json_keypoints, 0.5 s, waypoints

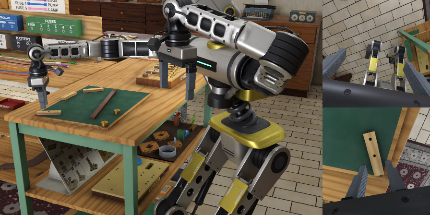R 497 -528 816, -4 2 -100, 45 89 0, 35. L 333 161 1040, 0 0 -100, 0 -100 0, 110. Base. Camera 916 1003 1371, -50 -79 -35, -84 54 1
{"right": {"points": [502.3, -530.8, 936.0, 484.7, -552.3, 816.1, 509.5, -503.4, 816.2]}, "left": {"points": [332.9, 161.0, 1160.4, 332.9, 95.9, 1040.4, 332.9, 225.9, 1040.4]}, "base": [0.0, 0.0, 0.000]}

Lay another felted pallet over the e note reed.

{"right": {"points": [501.9, -531.4, 909.4, 483.9, -552.8, 789.5, 509.1, -504.1, 789.6]}, "left": {"points": [333.0, 160.9, 1160.4, 333.0, 95.8, 1040.4, 333.0, 225.8, 1040.4]}}
